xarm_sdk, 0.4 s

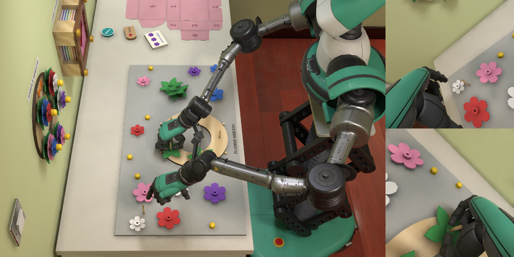R 551 73 20, 0 1 -100, 99 13 0, 7, tips 17 30 107, 18 59 108, 6 44 71, -10 40 63, -21 40 57. L 553 348 145, 0 1 -100, -100 -1 0, 72, tips 15 12 123, 15 -105 124, 6 -44 75, -10 -40 66, -21 -39 60. Base. Camera 521 1194 1491, -3 -64 -77, -100 1 2
right.set_servo_cartesian([551.0, 72.6, 19.7, 179.9, -0.3, 97.7])
right.set_gripper_position(59)
right.move_thumb(17.2, 29.6, 106.5)
right.move_index(18.5, 59.1, 107.8)
right.move_middle(6.2, 43.5, 71.3)
right.move_ring(-9.7, 40.4, 63.5)
right.move_little(-21.5, 39.8, 57.5)
left.set_servo_cartesian([552.5, 347.6, 145.1, 179.9, 0.3, -89.6])
left.set_gripper_position(636)
left.move_thumb(15.1, 12.3, 123.0)
left.move_index(15.1, -105.5, 123.7)
left.move_middle(6.1, -43.7, 74.6)
left.move_ring(-9.8, -40.0, 66.2)
left.move_little(-20.9, -38.7, 59.8)
base.move(0.0, 0.0, 0.0)

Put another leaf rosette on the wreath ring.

right.set_servo_cartesian([551.7, 73.0, 21.4, 179.9, -0.3, 102.1])
right.set_gripper_position(48)
right.move_thumb(16.8, 30.0, 106.3)
right.move_index(18.8, 57.8, 106.9)
right.move_middle(6.2, 43.6, 71.8)
right.move_ring(-9.8, 40.4, 62.9)
right.move_little(-21.4, 39.8, 58.0)
left.set_servo_cartesian([552.6, 347.6, 145.0, 179.9, 0.3, -89.6])
left.set_gripper_position(634)
left.move_thumb(15.1, 12.0, 123.1)
left.move_index(15.0, -105.7, 124.2)
left.move_middle(6.3, -43.2, 74.5)
left.move_ring(-9.9, -40.1, 66.1)
left.move_little(-20.9, -38.4, 60.5)
